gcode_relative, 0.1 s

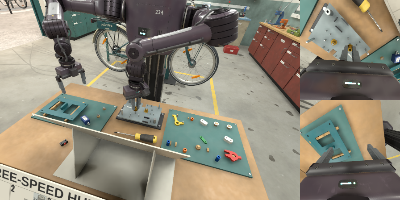R 350 -353 95, -1 0 -100, -94 34 1, 110. L 383 4 76, 0 0 -100, 64 -77 0, 13. Base. Camera 905 165 548, -78 -14 -61, -24 97 8

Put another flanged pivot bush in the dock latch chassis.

T2 G91 G1 X-0.6 Y-0.1 Z-2.2 A0.0 B0.0 C0.0 S9.0
